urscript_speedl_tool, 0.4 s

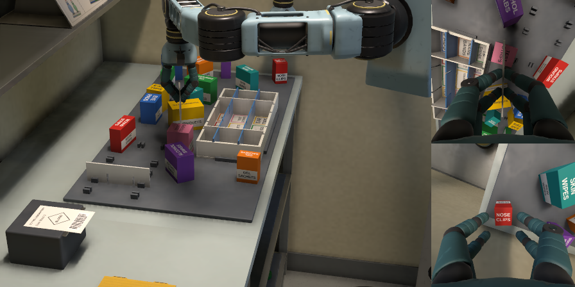R 198 697 2038, -1 100 0, -98 -1 -19, 44, tips 19 -30 131, 19 30 131, -19 31 131, -19 -31 131. L -84 657 1586, 0 100 -3, -100 -1 -8, 0, tips 19 7 130, 19 -6 131, -19 -7 130, -19 6 131. Base. Camera 810, 0 45 89, 100 0 0

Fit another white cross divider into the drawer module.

speedl(in_tool([0.000, 0.000, 0.000, 0.00, 0.00, 0.00]), a=5) # right
rq_move(152) # right
set_thumb([0.000, 0.000, 0.000]) # right
set_index([0.000, 0.000, 0.000]) # right
set_middle([0.000, 0.000, 0.000]) # right
set_ring([0.000, 0.000, 0.000]) # right
speedl(in_tool([-0.143, -0.125, -0.004, -0.06, 0.03, 1.74]), a=5) # left
rq_move(254) # left
set_thumb([0.000, 0.000, 0.000]) # left
set_index([0.000, 0.000, 0.000]) # left
set_middle([0.000, 0.000, 0.000]) # left
set_ring([0.000, 0.000, 0.000]) # left
set_base([0.000, 0.000, 0.000])
